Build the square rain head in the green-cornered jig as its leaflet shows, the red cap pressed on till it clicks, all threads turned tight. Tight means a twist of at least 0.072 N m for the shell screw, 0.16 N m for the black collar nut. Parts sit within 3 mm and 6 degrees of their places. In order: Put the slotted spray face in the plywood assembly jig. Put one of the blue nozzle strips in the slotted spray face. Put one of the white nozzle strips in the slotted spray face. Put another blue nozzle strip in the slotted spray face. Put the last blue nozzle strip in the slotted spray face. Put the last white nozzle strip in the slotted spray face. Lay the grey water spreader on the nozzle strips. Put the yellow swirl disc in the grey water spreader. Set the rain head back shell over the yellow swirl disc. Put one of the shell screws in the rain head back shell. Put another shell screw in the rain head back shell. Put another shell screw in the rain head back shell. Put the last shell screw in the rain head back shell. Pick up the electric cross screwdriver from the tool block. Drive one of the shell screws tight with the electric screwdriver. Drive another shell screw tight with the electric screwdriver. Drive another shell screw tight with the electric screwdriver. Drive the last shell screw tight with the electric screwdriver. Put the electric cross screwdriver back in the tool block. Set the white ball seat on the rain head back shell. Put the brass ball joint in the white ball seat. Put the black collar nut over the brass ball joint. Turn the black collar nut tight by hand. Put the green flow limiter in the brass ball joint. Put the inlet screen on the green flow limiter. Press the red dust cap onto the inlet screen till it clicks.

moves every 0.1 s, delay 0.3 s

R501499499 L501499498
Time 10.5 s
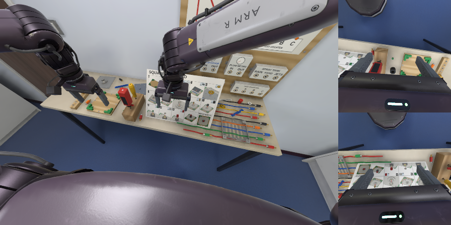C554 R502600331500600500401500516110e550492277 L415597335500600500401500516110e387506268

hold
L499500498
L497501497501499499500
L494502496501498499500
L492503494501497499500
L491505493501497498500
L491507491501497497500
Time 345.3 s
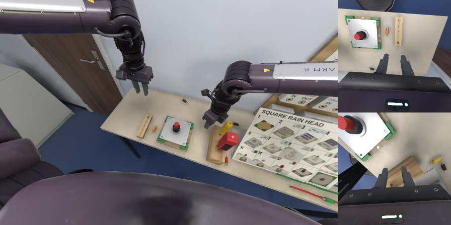C554 R548623321500600500579500561034e602523280 L468591344500600500406500535030e410508299

done
